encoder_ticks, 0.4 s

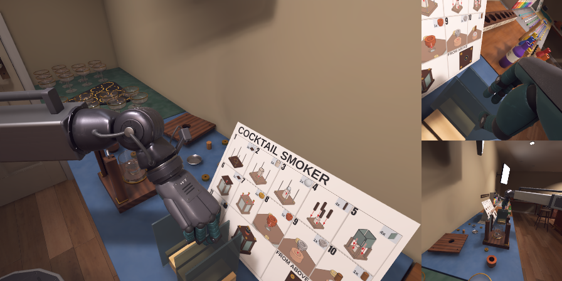R joints 55 93 285 -24 -64 41, 500 -738 1047, 0 0 -100, -2 -100 0, 21, tips 15 30 122, 24 66 123, 6 65 123, -9 31 78, -18 32 70. Torso joints 706. Base. Camera 286 -938 1457, 64 52 -56, 61 -79 -2
2673,3107,285,1780,1325,2514,21,15,30,122,24,66,123,6,65,123,-9,31,78,-18,32,70,706,0,0,2048

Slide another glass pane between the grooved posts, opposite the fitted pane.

2674,3078,284,1777,1353,2521,21,15,29,122,24,66,123,6,65,123,-9,31,77,-18,32,70,706,0,0,2048
